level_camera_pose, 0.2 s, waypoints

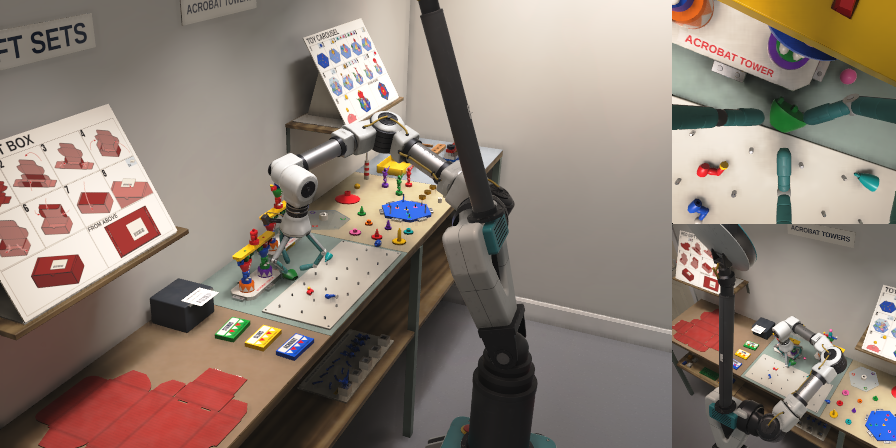R -123 992 1898, -10 99 14, 55 -6 83, 43, tips 0 -28 168, 24 14 167, -24 14 168. Camera 1002, 0 40 91, 100 0 0
R469748725490599514555494583043t500500500i500500500m500500500

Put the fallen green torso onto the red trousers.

R469751725490599514555494583043
